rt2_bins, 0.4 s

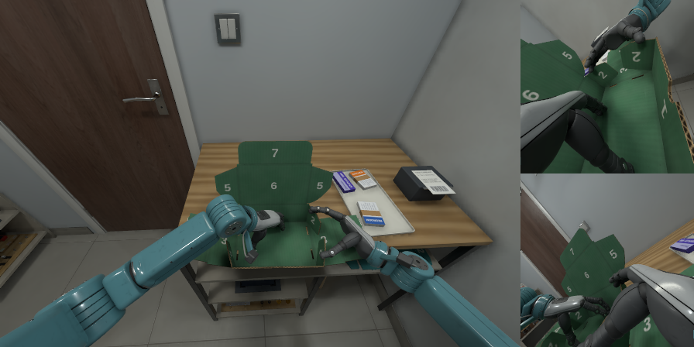R 447 -167 83, 3 100 -7, 100 -3 10, 96, tips 18 -19 120, 21 111 121, 4 112 122. L 470 -36 15, 2 -1 -100, -61 79 -3, 96, tips 16 10 122, 22 -106 124, 4 -107 125. Base. Head -2 42. Camera 164 -3 550, 74 -3 -67, -4 -100 0

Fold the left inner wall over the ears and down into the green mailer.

0 128 128 128 128 128 128 0 126 128 127 128 128 128 128 128 128 128 128 128 128 128 128 0 128 128 128 128 128 128 128 128 128 128 128 128 128 128
